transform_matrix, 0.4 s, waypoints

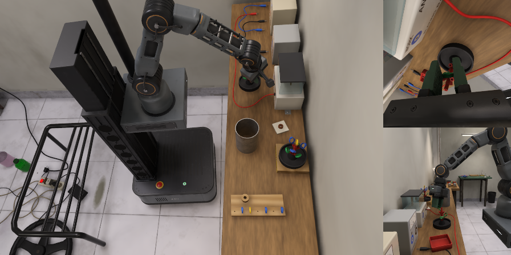R 496 22 95, 19 23 -95, -72 -63 -30, 21. Base. Camera 376 -771 1028, -13 52 -84, 99 1 -15
matrix: 0.669 -0.718 0.191 0.496 -0.741 -0.629 0.233 0.022 -0.047 -0.297 -0.954 0.095; gripper: 0.021
base: 0.000 0.000 0.000

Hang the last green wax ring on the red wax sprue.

matrix: 0.677 -0.714 0.177 0.494 -0.733 -0.635 0.244 0.027 -0.062 -0.295 -0.954 0.085
